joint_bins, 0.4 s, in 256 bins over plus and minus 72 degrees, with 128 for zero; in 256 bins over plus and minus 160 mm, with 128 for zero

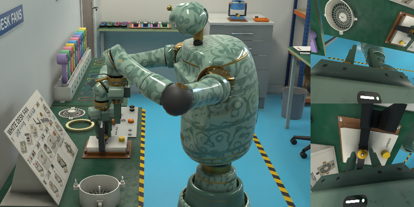R joints 91 19 -89 97 114 -108 11, 480 -39 61, -1 0 -100, -98 -19 1, 38. L joints 113 54 -82 115 150 -128 100, 446 240 242, -1 -1 -100, -16 -99 1, 34. Torso joints 246. Base. Camera 577 1683 807, -17 -93 -33, -98 17 1

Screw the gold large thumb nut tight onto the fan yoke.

121 127 137 128 127 117 53 89 128 128 128 128 128 128 128 78 128 128 128 128
